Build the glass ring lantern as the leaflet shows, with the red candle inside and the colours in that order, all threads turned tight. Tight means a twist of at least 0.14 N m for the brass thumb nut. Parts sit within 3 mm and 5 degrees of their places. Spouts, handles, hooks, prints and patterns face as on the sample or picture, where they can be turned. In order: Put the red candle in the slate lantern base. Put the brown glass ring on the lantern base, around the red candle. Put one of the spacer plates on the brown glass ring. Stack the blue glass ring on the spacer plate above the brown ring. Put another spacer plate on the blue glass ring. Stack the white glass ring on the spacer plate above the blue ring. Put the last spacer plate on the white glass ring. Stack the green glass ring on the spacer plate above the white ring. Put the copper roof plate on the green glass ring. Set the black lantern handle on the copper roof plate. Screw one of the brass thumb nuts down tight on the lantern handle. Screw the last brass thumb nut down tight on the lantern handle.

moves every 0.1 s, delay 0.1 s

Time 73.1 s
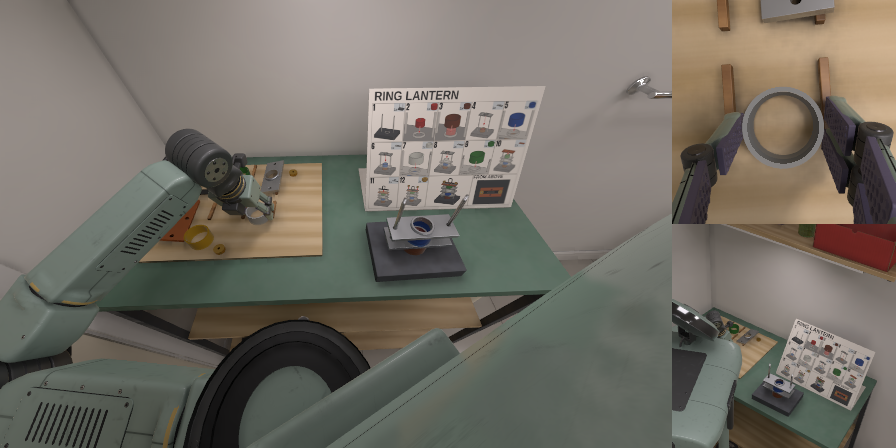C552 R449610348501592539600500498059e403581250 E473552

hold
hold
R500500500500500500493
R500496500500500500504
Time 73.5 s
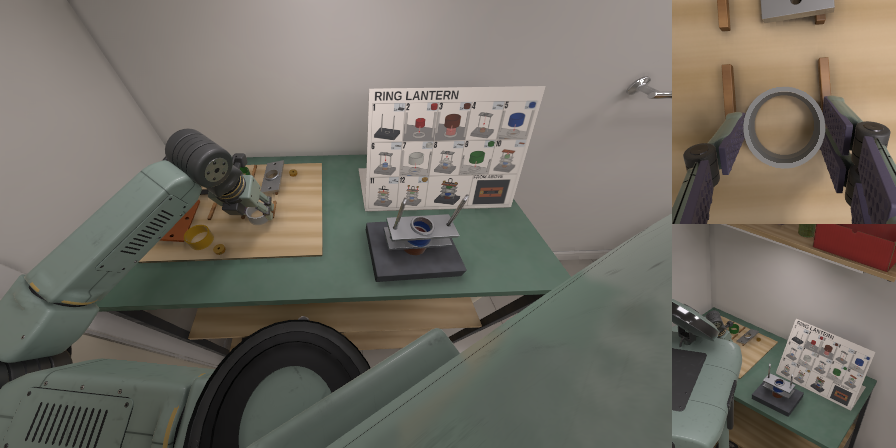C552 R449610348501592539600500498057e403581250 E473552

R500488500
R503476501500502500500
R507464502500505500500
R516458505500508500500
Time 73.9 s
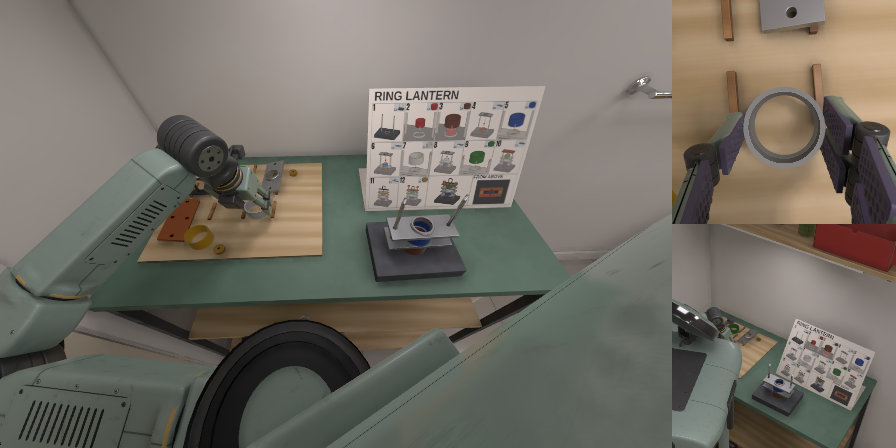C552 R449605348501592539600500496057e403578251 E473552

R528461509500510500500
R539470512500511500500e507480536
R545477514500512500500e509484540
R548481515501512500500
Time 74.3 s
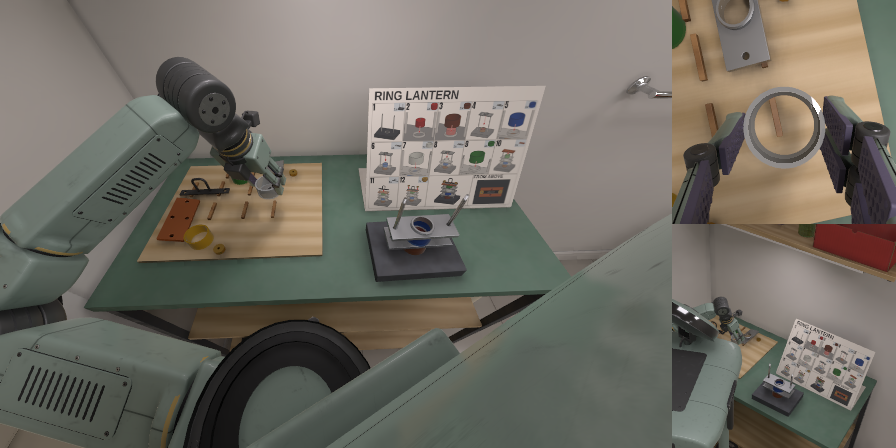C552 R462588352507592538598500481057e405567262 E473552

R549482515501512500500
R549483515500512500500
R548483515500511499500
R549483514501511499500
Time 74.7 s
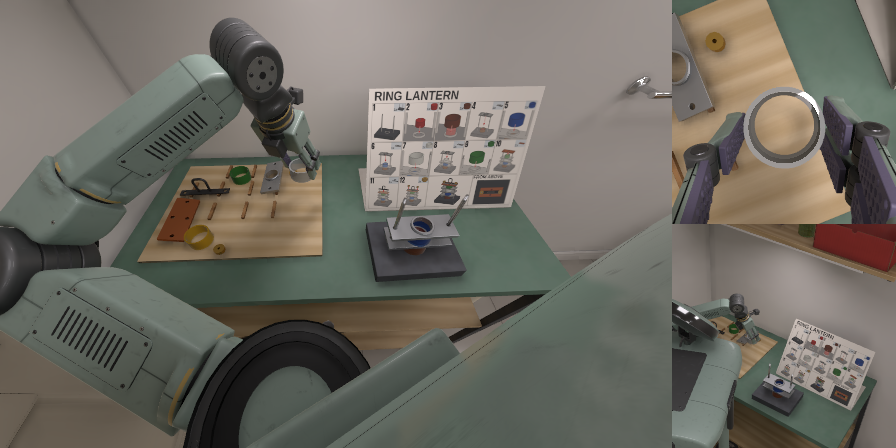C552 R483580358513592536593501464057e411560279 E473552

R549484511501511500500
R550485504500512500500
R548489492500512499500e520492526
R546493479501512499500e516495519
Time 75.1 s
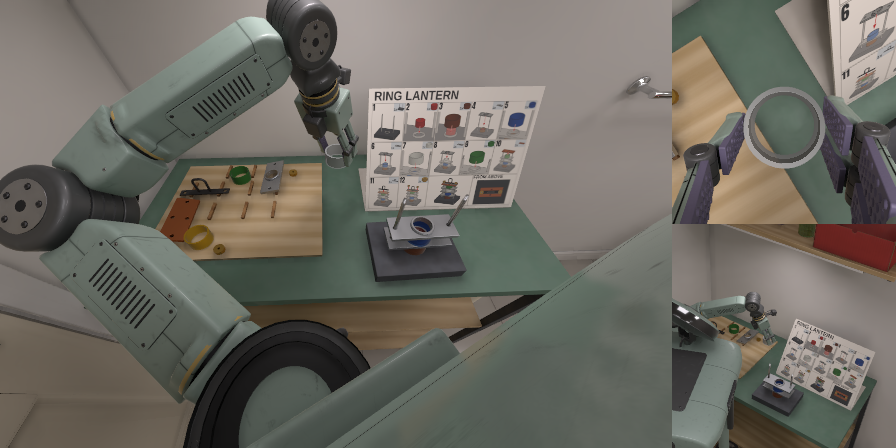C552 R501574362518592534587501451057e421552295 E473552

R541496469501512500500e512495513
R538498463500512500500e511495511
R537500461499511499500
R536500461499511499500
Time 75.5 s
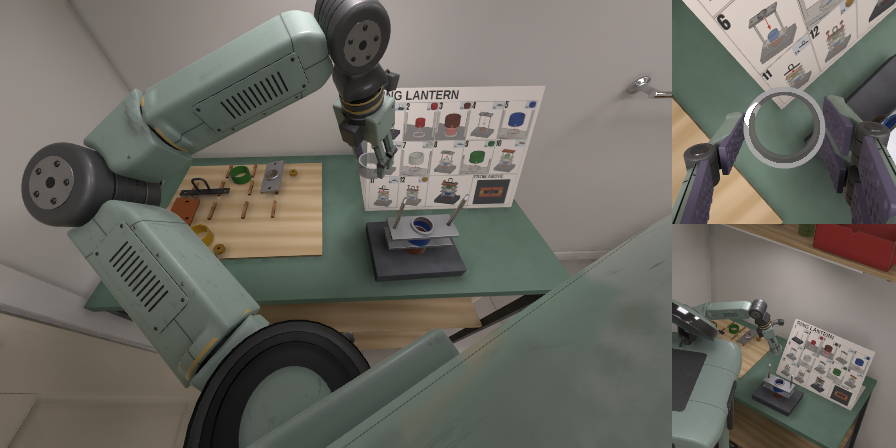C552 R521572348524592531576501435057e427550302 E473552

R537500461500512500500
R536501461500512500500
R536504461499511499500
R531510466499510499500e518497515
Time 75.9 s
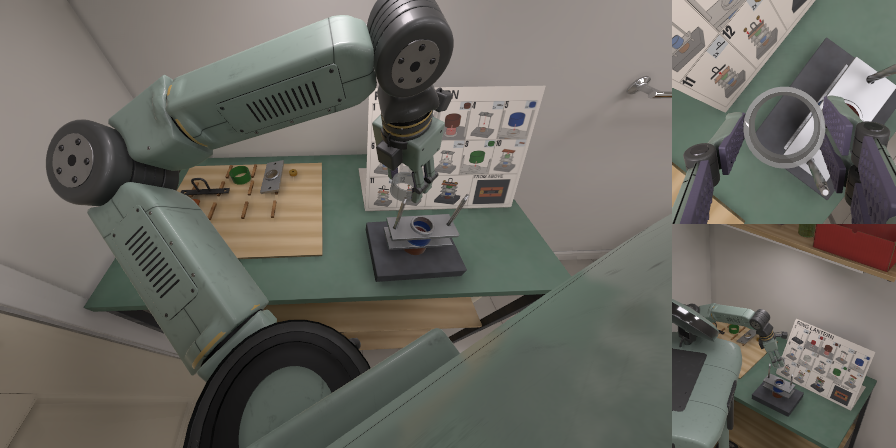C552 R537573331529592526564501423057e433545307 E473552

R523517476500507500500e513503514
R514520485500504500500e508506510
R506516494e502506505
R501509498e498504501
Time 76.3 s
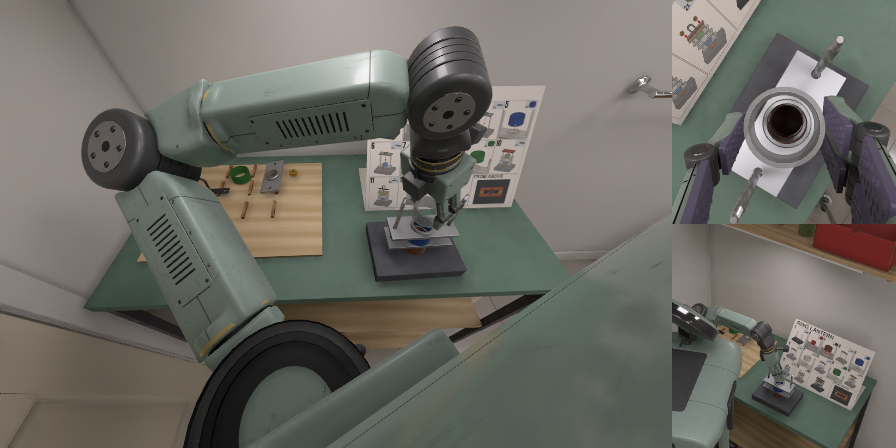C552 R546579322531592523557501418057e439545312 E473552

R500504500e498502500
Re499501500
hold
hold
